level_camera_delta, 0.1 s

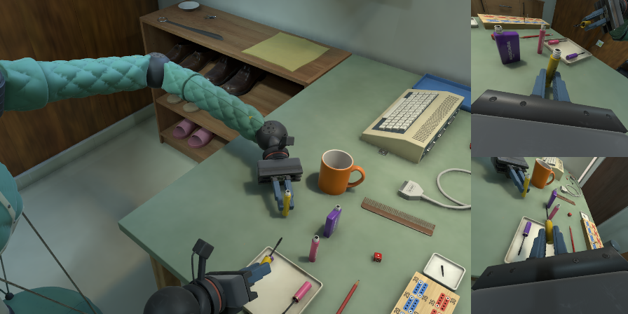R 42 658 438, 69 35 63, 68 -62 -39, 15. L 118 721 662, 11 27 -96, -99 0 -11, 15. Camera 759, 0 65 76, 100 1 0

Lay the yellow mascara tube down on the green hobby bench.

R501520492523516525485 L500508500500500500485
